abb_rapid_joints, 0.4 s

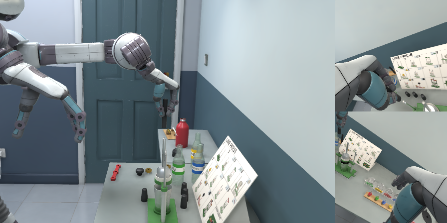R joints -1 65 59 129 79 -97 17, 432 -543 444, 0 0 -100, 100 0 0, 119, tips 21 -14 152, 30 130 154, 6 130 155. L joints 113 14 -86 95 58 -106 105, 733 -101 388, 0 0 -100, -86 -50 -1, 5, tips 22 -44 153, 29 -68 154, 5 -72 154. Torso joints 510. Base. Camera 658 -1318 702, 7 97 -25, 100 -6 4
T_ROB_R: MoveAbsJ [-1.4,64.8,58.5,129.1,78.8,-97.5,16.9], vmax, fine, tool0;
T_ROB_R: g_MoveTo 119.0;
T_ROB_R: Set_thumb [21.3,-13.5,151.9];
T_ROB_R: Set_index [30.0,129.6,153.6];
T_ROB_R: Set_middle [5.7,130.2,154.5];
T_ROB_L: MoveAbsJ [112.6,13.5,-86.3,94.5,58.1,-106.4,104.8], vmax, fine, tool0;
T_ROB_L: g_MoveTo 5.4;
T_ROB_L: Set_thumb [22.0,-44.3,152.7];
T_ROB_L: Set_index [29.4,-68.3,153.6];
T_ROB_L: Set_middle [5.4,-71.8,153.8];
Set_torso [510.1];
Set_base [0.0,0.0,0.0];

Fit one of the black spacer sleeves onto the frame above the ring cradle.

T_ROB_R: MoveAbsJ [-1.5,64.7,58.5,129.1,78.8,-97.4,16.8], vmax, fine, tool0;
T_ROB_L: MoveAbsJ [113.2,13.8,-88.1,94.5,59.1,-104.6,105.6], vmax, fine, tool0;
T_ROB_L: g_MoveTo 0.0;
T_ROB_L: Set_thumb [21.6,-56.6,149.1];
T_ROB_L: Set_index [29.1,-61.6,151.3];
T_ROB_L: Set_middle [6.2,-64.3,150.3];
Set_base [0.1,0.1,0.0];
